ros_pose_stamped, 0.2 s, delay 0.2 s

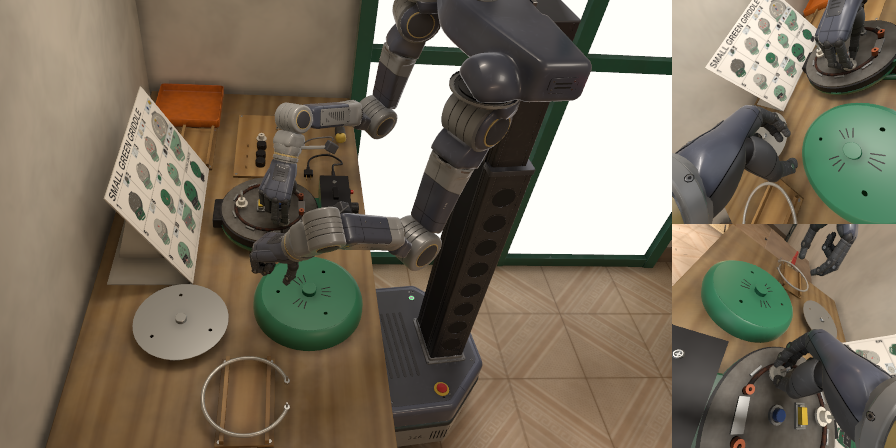R 414 28 88, 0 0 -100, 40 91 0, 9, tips 14 34 124, 25 57 126, 6 58 125, -10 40 64, -21 39 57. L 456 275 163, 0 0 -100, -71 71 0, 35, tips 15 -22 124, 24 -72 125, 6 -71 125, -10 -40 66, -21 -39 59. Base. Camera 548 1085 1092, -18 -70 -69, -98 17 8
right_pose: {position: {x: 0.4137, y: 0.0283, z: 0.0880}, orientation: {x: -0.207, y: -0.978, z: 0.002, w: 0.001}}
right_gripper: {position: 0.0088}
right_thumb: {thumb_x: 0.0145, thumb_y: 0.0340, thumb_z: 0.1244}
right_index: {index_x: 0.0245, index_y: 0.0572, index_z: 0.1256}
right_middle: {middle_x: 0.0059, middle_y: 0.0583, middle_z: 0.1249}
right_ring: {ring_x: -0.0097, ring_y: 0.0404, ring_z: 0.0636}
right_little: {little_x: -0.0210, little_y: 0.0393, little_z: 0.0568}
left_pose: {position: {x: 0.4557, y: 0.2748, z: 0.1625}, orientation: {x: -0.383, y: 0.924, z: -0.001, w: 0.000}}
left_gripper: {position: 0.0346}
left_thumb: {thumb_x: 0.0149, thumb_y: -0.0219, thumb_z: 0.1242}
left_index: {index_x: 0.0235, index_y: -0.0717, index_z: 0.1252}
left_middle: {middle_x: 0.0058, middle_y: -0.0714, middle_z: 0.1253}
left_ring: {ring_x: -0.0096, ring_y: -0.0404, ring_z: 0.0655}
left_little: {little_x: -0.0214, little_y: -0.0389, little_z: 0.0593}
base: {forward: 0.0000, left: 0.0000, turn_left: 0.000}

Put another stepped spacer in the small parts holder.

right_pose: {position: {x: 0.4139, y: 0.0286, z: 0.1202}, orientation: {x: -0.211, y: -0.977, z: 0.003, w: 0.002}}
right_gripper: {position: 0.0000}
right_thumb: {thumb_x: 0.0166, thumb_y: 0.0460, thumb_z: 0.1208}
right_index: {index_x: 0.0225, index_y: 0.0512, index_z: 0.1236}
right_middle: {middle_x: 0.0056, middle_y: 0.0553, middle_z: 0.1237}
right_ring: {ring_x: -0.0097, ring_y: 0.0403, ring_z: 0.0588}
right_little: {little_x: -0.0206, little_y: 0.0393, little_z: 0.0534}
left_pose: {position: {x: 0.4558, y: 0.2751, z: 0.1622}, orientation: {x: -0.383, y: 0.924, z: -0.001, w: 0.000}}
left_gripper: {position: 0.0348}
left_thumb: {thumb_x: 0.0147, thumb_y: -0.0213, thumb_z: 0.1242}
left_index: {index_x: 0.0236, index_y: -0.0717, index_z: 0.1253}
left_ring: {ring_x: -0.0097, ring_y: -0.0402, ring_z: 0.0657}
left_little: {little_x: -0.0209, little_y: -0.0390, little_z: 0.0591}
base: {forward: 0.0001, left: 0.0000, turn_left: 0.000}
